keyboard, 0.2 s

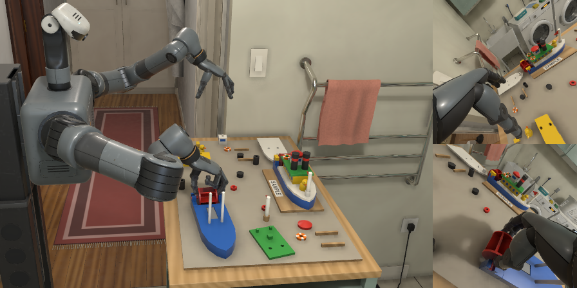R 2 769 1297, 0 100 2, 98 0 21, 54, tips 17 11 124, 27 82 125, 6 81 125, -14 43 56. L 16 564 1622, 0 100 0, -98 0 -18, 96, tips 17 13 122, 29 -106 123, 6 -107 125, -18 -107 121. Base. Camera 1711, 2 42 91, 100 -4 0

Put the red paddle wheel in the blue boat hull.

R> z3 thumb 0 -4 0 index 0 3 0 middle 0 3 0
